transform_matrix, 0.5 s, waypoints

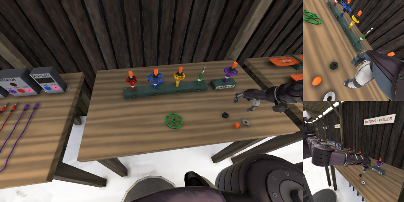R 303 -548 87, 0 0 -100, 97 25 0, 49, tips 13 8 105, 20 70 105, 5 70 105, -8 34 55, -18 33 50. Base. Camera 120 -28 557, 58 -20 -79, -33 -95 0
matrix: -0.247 0.969 0.000 0.303 0.969 0.247 -0.004 -0.548 -0.004 -0.001 -1.000 0.087; gripper: 0.049; thumb: 0.013 0.008 0.105; index: 0.020 0.070 0.105; middle: 0.005 0.070 0.105; ring: -0.008 0.034 0.055; little: -0.018 0.033 0.050
base: 0.000 0.000 0.000

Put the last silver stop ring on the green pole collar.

matrix: -0.247 0.969 -0.003 0.244 0.969 0.247 -0.003 -0.568 -0.003 -0.003 -1.000 0.036; gripper: 0.050; index: 0.020 0.071 0.105; middle: 0.005 0.071 0.105; ring: -0.008 0.034 0.056; little: -0.018 0.033 0.049
